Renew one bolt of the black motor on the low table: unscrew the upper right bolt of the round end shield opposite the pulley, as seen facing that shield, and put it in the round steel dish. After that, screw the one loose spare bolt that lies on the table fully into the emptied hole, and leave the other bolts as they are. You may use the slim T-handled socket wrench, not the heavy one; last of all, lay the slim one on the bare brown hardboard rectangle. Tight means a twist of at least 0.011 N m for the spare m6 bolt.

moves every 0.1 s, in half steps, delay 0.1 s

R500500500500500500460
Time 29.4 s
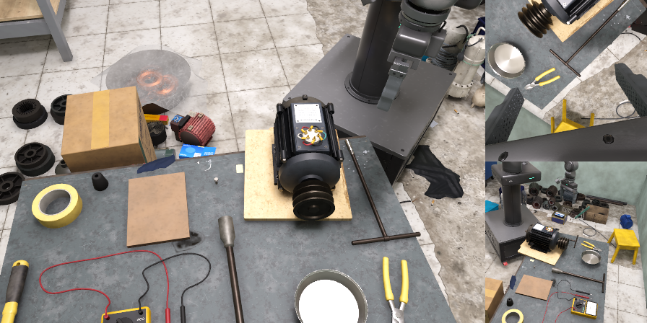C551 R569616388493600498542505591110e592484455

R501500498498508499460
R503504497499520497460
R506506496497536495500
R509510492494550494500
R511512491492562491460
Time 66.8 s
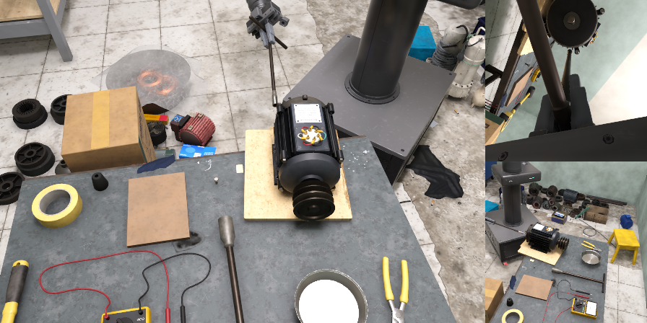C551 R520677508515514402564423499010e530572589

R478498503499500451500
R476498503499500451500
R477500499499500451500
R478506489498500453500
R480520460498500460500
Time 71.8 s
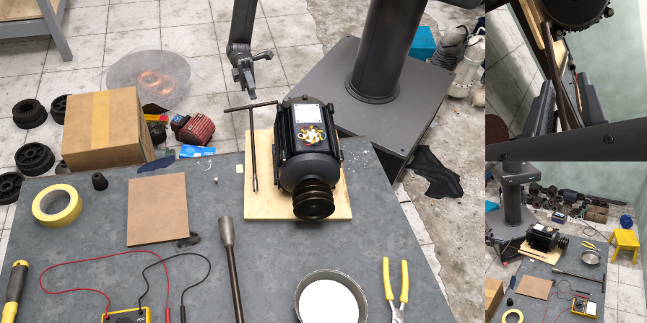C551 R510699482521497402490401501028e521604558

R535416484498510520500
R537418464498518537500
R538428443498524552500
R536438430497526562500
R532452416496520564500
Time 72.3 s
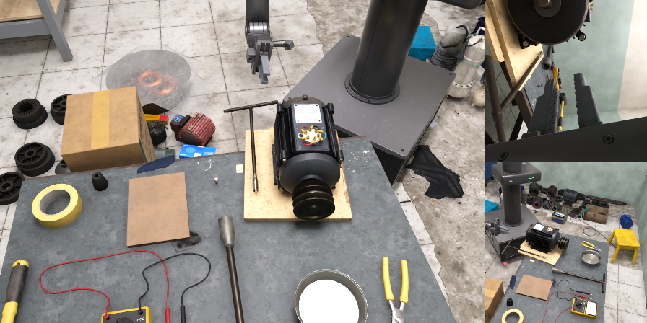C551 R520680471503500400527404500014e523589575

R524464407497510560500
R518476407498504546500
R511484415500502532500
R507492433
R502496454499500502500e490514474
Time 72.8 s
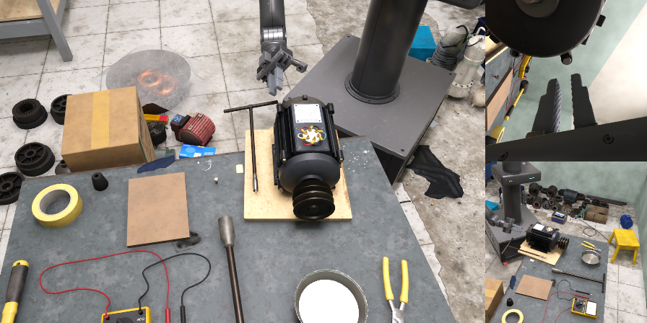C551 R524673448498500400560420499014e527598575

R499500477e491504482
R501500492501500498500e498502493
hold
hold
R499500496499500483500
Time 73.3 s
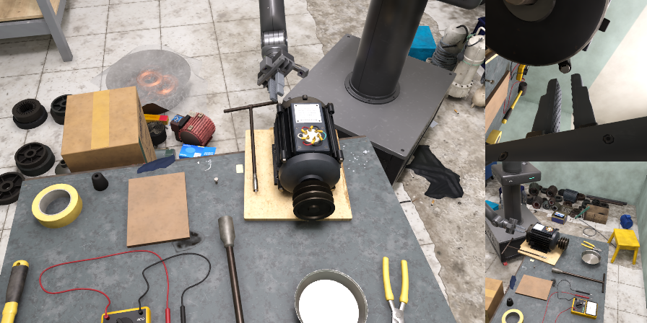C551 R524673445498500400559419499014e526599572

R500502487500500466500
R501502484500500456500
R502502482498500453500
R503502484499500458500
R502502488500500468500
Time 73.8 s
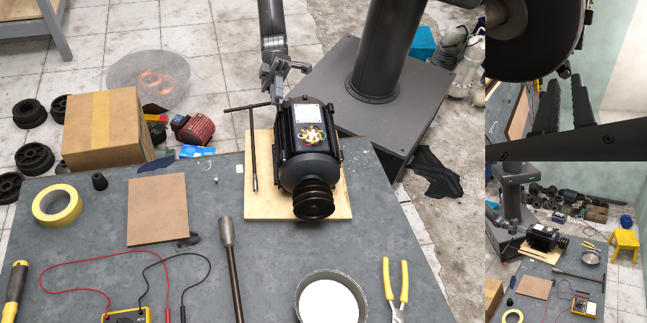C551 R524674441498500400525403500014e522598566

R499500496501500484500
hold
R500500500
R500500500500500500500
hold
R501500498
R501500496
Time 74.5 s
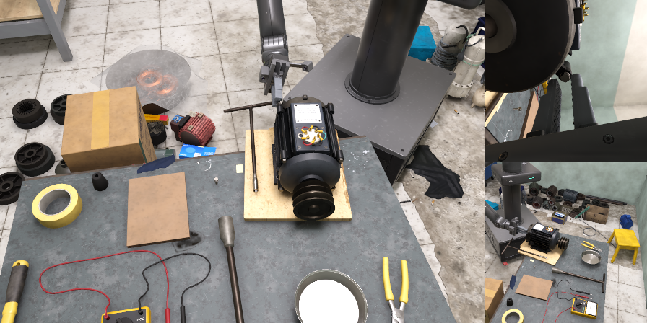C551 R524674440498500400518402500014e521598565

R500500494
hold
R499498496
R499498496
R502500494
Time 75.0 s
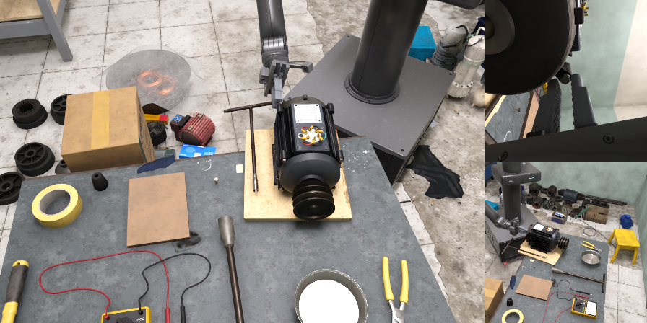C551 R524674439498500400518402500014e521598565

R502500494
R499500496
R499500496
R499500496
R500500500
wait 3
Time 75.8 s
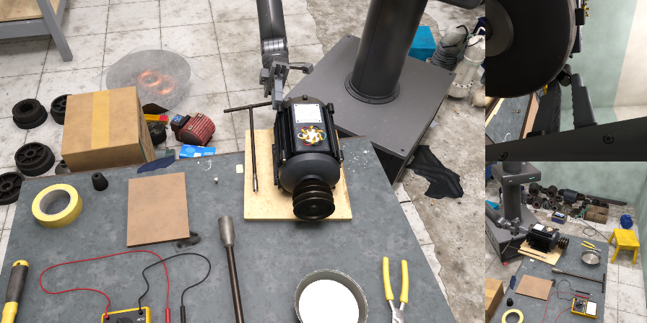C551 R524674438498500400518402500014e521599564

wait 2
R499498502
R499496504500502500493
R499498504499502504500
R500498500500500513500
R500498500501500530500
R502496501499500548500
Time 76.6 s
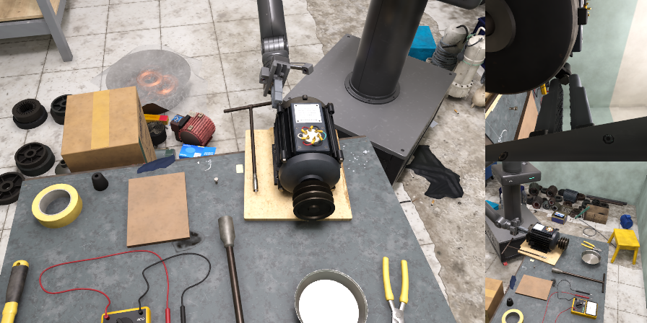C551 R524674439498500400528404499009e522599566

R502496501500500559500
R502496501500500557497
R502498501500500534500
R500498500500500513500
hold
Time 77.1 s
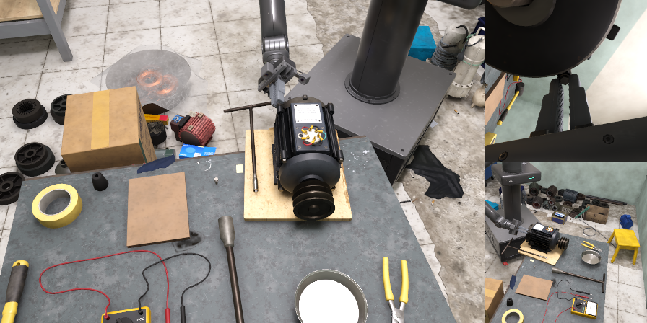C551 R524673439498500400562421499009e526603570

hold
R500498500499500502500
R500498500499500508500
R502498501500500532500
R502498501500500557500
R502498501501500568500
